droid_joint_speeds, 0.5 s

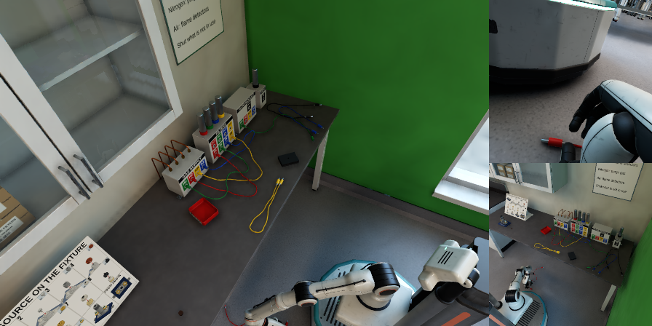R joints -34 102 42 -17 94 -164, 413 247 46, -7 -38 -92, -99 15 2, 9, tips 24 45 155, 25 89 157, 8 61 105, -14 57 94, -31 55 85. Torso joints 108. Base. Camera 256 698 2049, 39 -55 -73, -86 -51 -7

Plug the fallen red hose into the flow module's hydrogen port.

[-0.01, 0.13, -0.18, -0.03, 0.05, -0.02, 0.94, 0.000, 0.000, 0.000, 0.000, 0.000, 0.000, 0.000, 0.000, 0.000, 0.000, 0.000, 0.000, 0.000, 0.000, 0.000, 0.000, 0.000, 0.000, 0.000]
